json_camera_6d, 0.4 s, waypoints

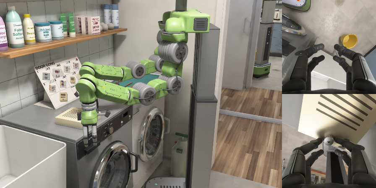R -266 111 1645, 7 94 34, -5 -34 94, 32, tips 19 -24 147, 18 24 147, -18 24 147, -18 -23 147. L -218 207 1270, 2 97 25, 14 25 -96, 25, tips 18 20 146, 18 -20 147, -18 -20 146, -18 20 146. Base. Camera 1573, 0 -94 -34
{"right": {"position": [-0.266, 0.111, 1.645], "rotation": [-0.996, 0.081, -0.028, -0.054, -0.336, 0.940], "gripper": 0.032, "thumb": [0.019, -0.024, 0.147], "index": [0.018, 0.024, 0.147], "middle": [-0.018, 0.024, 0.147], "ring": [-0.018, -0.023, 0.147]}, "left": {"position": [-0.218, 0.207, 1.270], "rotation": [0.991, -0.051, 0.127, 0.135, 0.249, -0.959], "gripper": 0.025, "thumb": [0.018, 0.020, 0.146], "index": [0.018, -0.020, 0.147], "middle": [-0.018, -0.020, 0.146], "ring": [-0.018, 0.020, 0.146]}, "base": [0.000, 0.000, 0.000]}

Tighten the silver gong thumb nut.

{"right": {"position": [-0.271, 0.107, 1.655], "rotation": [-0.702, 0.303, -0.644, -0.711, -0.236, 0.663], "gripper": 0.032, "thumb": [0.019, -0.024, 0.147], "index": [0.018, 0.024, 0.147], "middle": [-0.018, 0.023, 0.147], "ring": [-0.018, -0.024, 0.147]}, "left": {"position": [-0.218, 0.207, 1.270], "rotation": [0.991, -0.050, 0.127, 0.135, 0.248, -0.959], "gripper": 0.024, "thumb": [0.018, 0.020, 0.146], "index": [0.018, -0.020, 0.147], "middle": [-0.018, -0.020, 0.147], "ring": [-0.018, 0.020, 0.147]}, "base": [0.000, 0.000, 0.000]}
